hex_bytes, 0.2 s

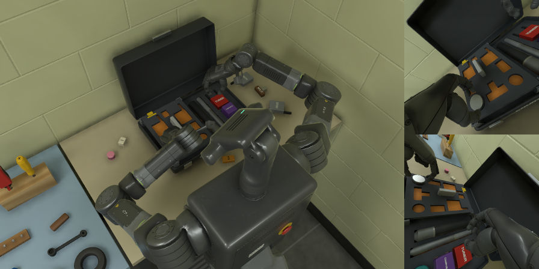R 51 1116 980, 0 100 0, -99 0 15, 20, tips 15 29 124, 23 65 125, 6 64 125, -10 40 66, -21 39 59. L -92 1171 756, 0 100 0, 58 0 -81, 42, tips 15 -18 124, 24 -75 125, 6 -75 125, -10 -42 57, -22 -41 51. Base. Camera 1268, 0 82 57, 100 0 0

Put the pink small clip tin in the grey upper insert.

800800800800800800CA58008008008008008008008008008008008008008008008017F77D88008008008B98008008008007ED8008008008008027F381C80080D833800800800
